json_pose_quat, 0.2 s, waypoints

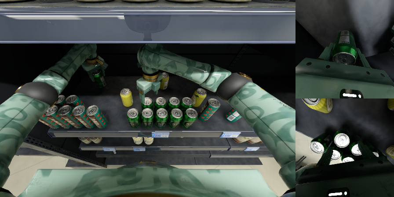R 413 -7 155, 1 1 -100, 69 -72 0, 79. L 608 322 125, 14 16 -98, -78 63 0, 65. Base. Head 0 50. Camera 89 1 525, 64 0 -77, 0 -100 0
{"right": {"position": [0.413, -0.007, 0.155], "rotation": [0.003, -0.928, -0.373, -0.006], "gripper": 0.079}, "left": {"position": [0.608, 0.322, 0.125], "rotation": [0.096, -0.427, 0.898, 0.043], "gripper": 0.065}, "base": [0.000, 0.000, 0.000], "head": [0.000, 0.873]}

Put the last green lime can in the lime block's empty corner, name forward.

{"right": {"position": [0.410, -0.046, 0.170], "rotation": [0.005, -0.945, -0.328, -0.014]}, "left": {"position": [0.566, 0.291, 0.129], "rotation": [0.089, -0.510, 0.854, 0.053], "gripper": 0.055}, "head": [-0.002, 0.872]}
